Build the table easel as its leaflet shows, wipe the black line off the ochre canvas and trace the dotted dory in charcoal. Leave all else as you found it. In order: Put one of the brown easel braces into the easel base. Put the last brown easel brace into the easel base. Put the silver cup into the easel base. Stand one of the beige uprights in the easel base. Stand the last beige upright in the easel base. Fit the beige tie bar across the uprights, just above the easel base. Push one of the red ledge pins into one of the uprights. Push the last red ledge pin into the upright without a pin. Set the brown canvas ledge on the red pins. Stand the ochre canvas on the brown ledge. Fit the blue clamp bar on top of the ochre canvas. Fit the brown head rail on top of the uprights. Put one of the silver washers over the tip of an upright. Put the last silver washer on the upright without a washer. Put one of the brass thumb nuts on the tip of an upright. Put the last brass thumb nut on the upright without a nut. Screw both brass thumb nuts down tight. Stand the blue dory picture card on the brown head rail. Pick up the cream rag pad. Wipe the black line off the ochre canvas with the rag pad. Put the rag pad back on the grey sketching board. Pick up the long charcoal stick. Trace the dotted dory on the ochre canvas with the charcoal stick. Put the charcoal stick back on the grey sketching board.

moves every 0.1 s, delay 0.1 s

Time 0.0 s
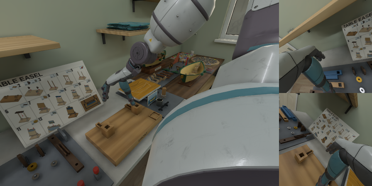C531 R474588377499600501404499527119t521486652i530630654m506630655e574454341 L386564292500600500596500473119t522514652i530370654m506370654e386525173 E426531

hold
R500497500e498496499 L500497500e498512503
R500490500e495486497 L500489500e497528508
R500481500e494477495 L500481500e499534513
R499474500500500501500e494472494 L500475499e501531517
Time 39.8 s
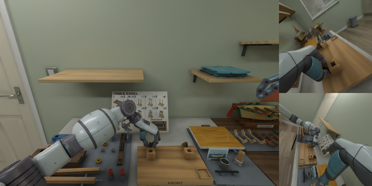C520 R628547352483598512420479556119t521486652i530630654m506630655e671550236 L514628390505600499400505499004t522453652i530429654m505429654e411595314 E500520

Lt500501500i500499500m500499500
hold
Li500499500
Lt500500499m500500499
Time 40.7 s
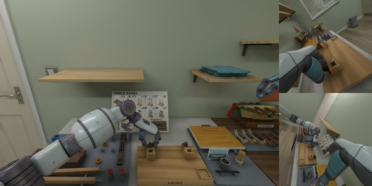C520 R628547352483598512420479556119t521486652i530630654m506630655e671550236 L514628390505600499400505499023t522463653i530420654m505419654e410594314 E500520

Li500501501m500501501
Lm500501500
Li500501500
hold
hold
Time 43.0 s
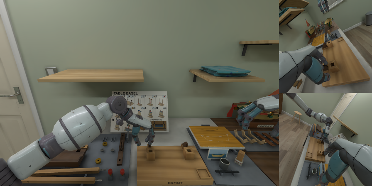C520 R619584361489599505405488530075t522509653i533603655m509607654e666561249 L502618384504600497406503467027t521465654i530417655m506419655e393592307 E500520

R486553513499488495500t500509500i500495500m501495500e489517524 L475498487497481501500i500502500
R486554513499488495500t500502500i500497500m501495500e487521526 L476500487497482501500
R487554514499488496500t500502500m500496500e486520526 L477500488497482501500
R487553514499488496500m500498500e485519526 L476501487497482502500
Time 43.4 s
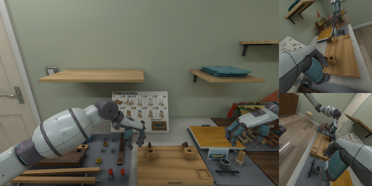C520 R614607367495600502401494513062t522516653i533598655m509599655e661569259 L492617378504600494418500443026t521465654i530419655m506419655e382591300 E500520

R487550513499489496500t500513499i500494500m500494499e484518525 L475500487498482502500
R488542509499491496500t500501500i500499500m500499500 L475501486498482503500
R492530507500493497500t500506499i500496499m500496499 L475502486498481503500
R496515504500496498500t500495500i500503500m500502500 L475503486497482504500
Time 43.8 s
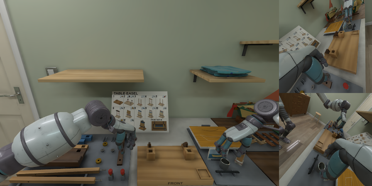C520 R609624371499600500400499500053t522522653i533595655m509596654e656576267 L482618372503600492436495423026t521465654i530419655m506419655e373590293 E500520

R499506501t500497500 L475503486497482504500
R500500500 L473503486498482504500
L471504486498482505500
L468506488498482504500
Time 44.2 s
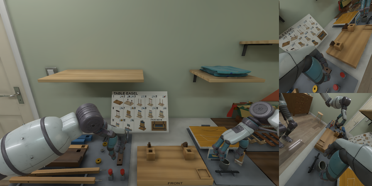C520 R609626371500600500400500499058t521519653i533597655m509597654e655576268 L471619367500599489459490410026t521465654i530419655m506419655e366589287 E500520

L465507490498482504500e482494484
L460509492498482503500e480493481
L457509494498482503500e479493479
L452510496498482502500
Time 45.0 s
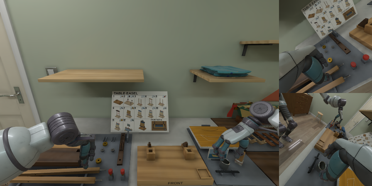C520 R609625371500600500400500499058t521519653i533597655m509597654e655576268 L438626362501599485503485401026t521465654i530419655m506419655e351585270 E500520

hold
L501500500
hold
hold
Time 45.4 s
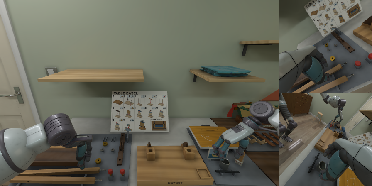C520 R609626371500600500400500499058t521519653i533597655m509597654e655576268 L437627362501599485505485401026t521465654i530419655m506419655e350585269 E500520

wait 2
R499509503
R498519505
R498523505
R500519503
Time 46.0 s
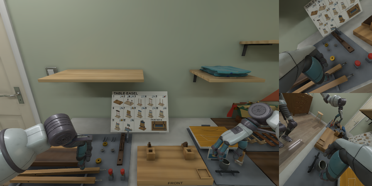C520 R608630373500600500400500498058t521519653i533597655m509597654e653579269 L437627362500599485505485401026t521465654i530419655m506419655e350585269 E500520

R501516501
R500514499e500501500
R500509499
R500503500
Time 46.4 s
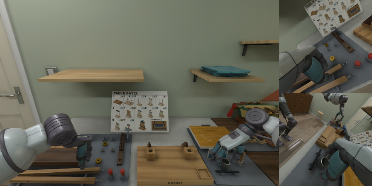C520 R608637373500600500400500498058t521519653i533597655m509597654e653580269 L437627362500599485505485401026t521465654i530419655m506419655e350585269 E500520

hold
Rt500502500i500498500m500499500
Rt500505500i500495500m500496500
hold
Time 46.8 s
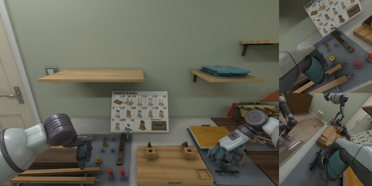C520 R608637373500600500400500499055t521520653i533596655m509596654e653580269 L437627362500599485505485401026t521465654i530419655m506419655e350585269 E500520

Rt500505500i500495500m500496501
Rt500504500i500495500m500496501
Ri500495500m500496500
Rt500503500i500495500m500494500
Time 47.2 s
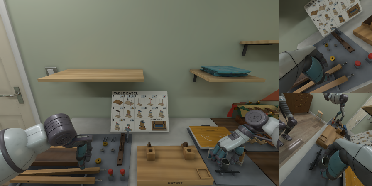C520 R608637373500600500400500499044t522526653i533589655m509591655e653580269 L437627362500599485505485401026t521465654i530419655m506419655e350585269 E500520

Rt500504500i500495500m500494500
Ri500495500m500495500
Rt500504500i500494500m500495500
Rt500504500i500498500m500495500
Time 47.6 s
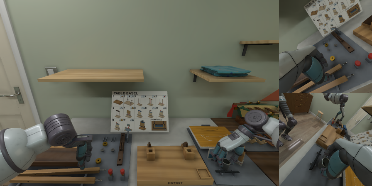C520 R608637373500600500400500499035t522529653i533584655m509585655e653580269 L437627362500599485505485401026t521465654i530419655m506419655e350585269 E500520

Rt500499500i500500499m500495500
Rm500498500
Rt500508499i500494499m500497499
Rt501517497i499491499m500495498
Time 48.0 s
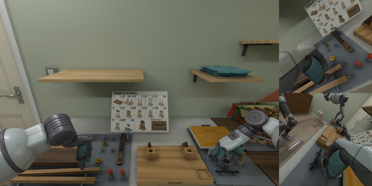C520 R608637373500600500400500499034t522528653i533583654m509582655e653580269 L437627362500599485505485401026t521465654i530419655m506419655e350585269 E500520

Rt501512498i500494499m500497498
Rt501513498i499494499m499495498
Rt502514496i499492498m499494497
Rt502515496
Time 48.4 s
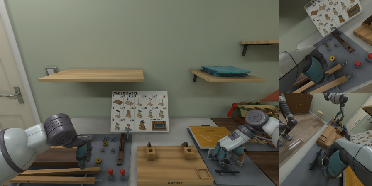C520 R608637373500600500400500499031t521530653i534583655m509582654e653580269 L437627362500599485505485401026t521465654i530419655m506419655e350585269 E500520

Rt502517496i499490498m500492498
Rm500492498
R500499500i498489498
R501490500t502518496i498489497
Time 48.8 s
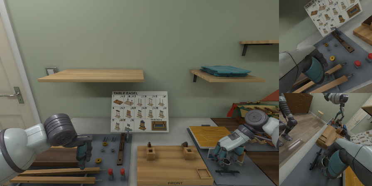C520 R608637373500600500400500499031t521530653i534582655m509581655e653580269 L437627362500599485505485401026t521465654i530419655m506419655e350585269 E500520

R500480500
R498473499500501500500t502519496m500492497
R495474498500504500500t502520496
R490479495500509500500t503520495
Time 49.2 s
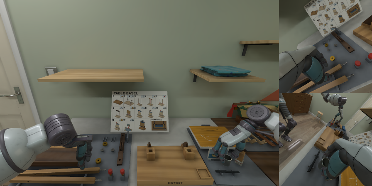C520 R608628373500600500400500501030t521530653i534582655m509581654e654577268 L437627362500599485505485401026t521465654i530419655m506419655e350585269 E500520

R484485493500514500500t503521495
R481492491500517500500t503522495i498488497m499491497
R480495491500518501500t503523494
R479497490500518501500
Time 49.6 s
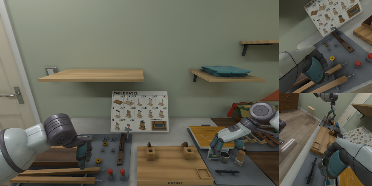C520 R601623369501600500403501523030t521531653i534582655m509581655e659575262 L437627362501599485505485401026t521465654i530419655m506419655e350585269 E500520

R479497490500518501500t503522494i498487496e511491480
R480497491500519501500e510490482
R480496491500519501500e508492485
R480497490500518501500e507493486
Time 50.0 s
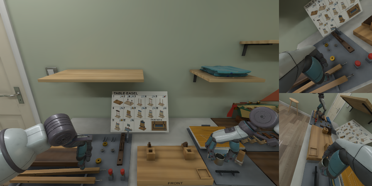C520 R592622366500600499412501548030t521531653i533582655m508581655e663572255 L437627362501599485505485401026t521465654i530419655m506419655e350585269 E500520

R479497490501518500500
R480496491501518500500
R479497491500518501500
R480497491500518501500
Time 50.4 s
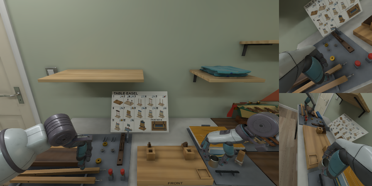C520 R584621362500600500428500569030t521531653i533582655m508581655e665569251 L437627362501599485505485401026t521465654i530419655m506419655e350585269 E500520

R480498491500518500500
R481500492501516500500
R483505493501514501500
R489512495500509501500
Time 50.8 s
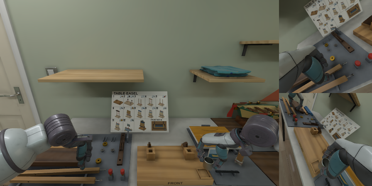C520 R576621359500600500446499584030t521531653i533582655m508581655e665570250 L437627362501599485505485401026t521465654i530419655m506419655e350585269 E500520

R496516497
R500512500
R500505500
hold
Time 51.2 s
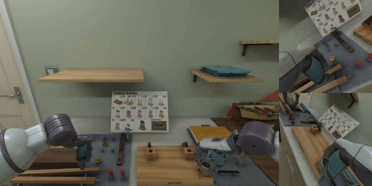C520 R575626358499600500449500586030t521531653i533582655m508581655e664571250 L437627362500599485505485401026t521465654i530419655m506419655e350585269 E500520

hold
hold
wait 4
R500502500
R500505500501500501500
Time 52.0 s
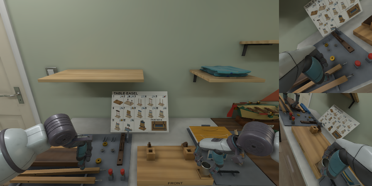C520 R575626358499600500449500586030t521531653i533582655m508581655e664571250 L437627362500599485505485401026t521465654i530419655m506419655e350585269 E500520

R500507500
R500508500
R500508500
R500508500
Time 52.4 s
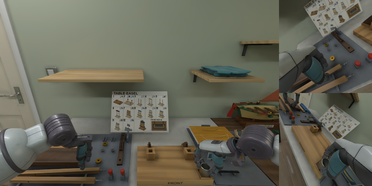C520 R575629358498600501449498586030t521531653i533582655m508581655e664572249 L437627362500599485505485401026t521465654i530419655m506419655e350585269 E500520

R500505500
hold
hold
Rt501516496i499489497m500493497
Rt500506499i500496499m500498499
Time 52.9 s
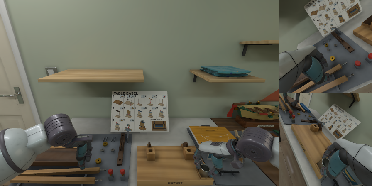C520 R575630358498600501449498586030t522531653i534582655m508581655e664573249 L437627362500599485505485401026t521465654i530419655m506419655e350585269 E500520

Rt500499500i500501500m500501500
hold
Ri499501500m500501500
Rt500499500i500501500m500501500
Rt500497500i500503500m500503500
Rt500493500i500507500m500509500
Rt500491500i500510500m500511500
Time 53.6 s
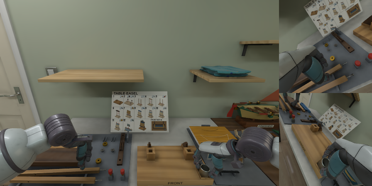C520 R575631358499600501449498586037t522527653i534586655m508584655e664573249 L437627362500599485505485401026t521465654i530419655m506419655e350585269 E500520

Rt500493500m500510500
Rt500497500
hold
Rt500501500
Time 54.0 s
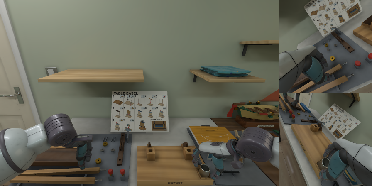C520 R575631358499600501449498586054t521521653i534595655m509596655e664573249 L437627362500599485505485401026t521465654i530419655m506419655e350585269 E500520

hold
hold
Rm501500500
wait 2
L502510503500500499500
L504519504
L504523503499500499500
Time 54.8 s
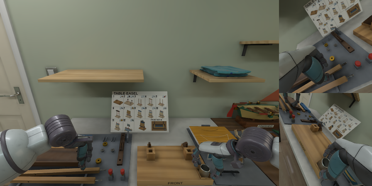C520 R575631358499600501449498586054t521521653i534595655m509596655e664573249 L437630363501599485505485401026t521465654i530419655m506419655e351587270 E500520

L502519501
L501517498
L500515497e499502497
L500509498
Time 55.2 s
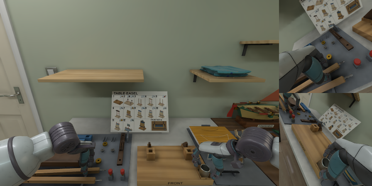C520 R575631358499600501449498586054t521521653i534595655m509596655e664573249 L438638363502599484505484401026t521465654i530419655m506419655e352589269 E500520

L500503500
hold
Lt500497500i500503500m500502500
Lt500494500i500506500m500505500
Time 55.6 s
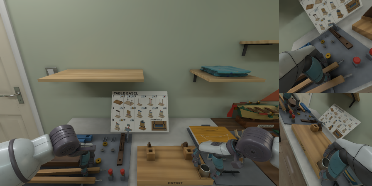C520 R575630358499600501449498586054t521521653i534595655m509596655e664573249 L438639363502599484505484401026t521465654i530419655m506419655e352589268 E500520

Lm500505500
Lt500494500i500506500m500505500
Lt500499500i500502500m500505500
Lm500506500
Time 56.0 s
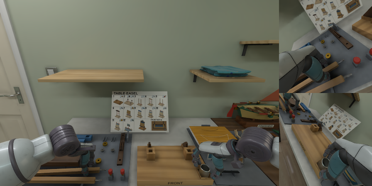C520 R575630358499600501449498586054t521521653i534595655m509596655e664573249 L438639363502599484505484401016t521461654i530424655m506424655e352589268 E500520

Lt501486496i499509497m500504498
Lt503472490i499517494m500506496
Lt504462484i499523490m501510494
Lt504465485
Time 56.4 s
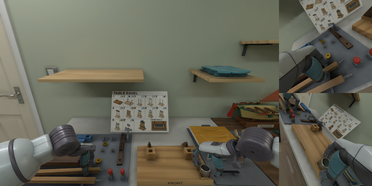C520 R575630358499600501449498586054t521521653i534595655m509596655e664573249 L438639363502599484505484401012t521458653i529426655m505425655e352589268 E500520

Lt504466486i500524490m501512495
hold
hold
R500489500e501493501 L500488500
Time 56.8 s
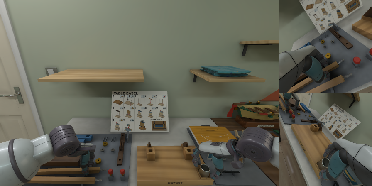C520 R575630358499600501449498586054t521521653i534595655m509596655e664573249 L438639363502599484505484401012t522457653i531426655m506425655e352589268 E500520

R501478500 L500477500
R505468499499499500500 L501469500500500499500
R509467497498498499500 L503469498500499498500
R517463496496495498500 L508466497500498497500
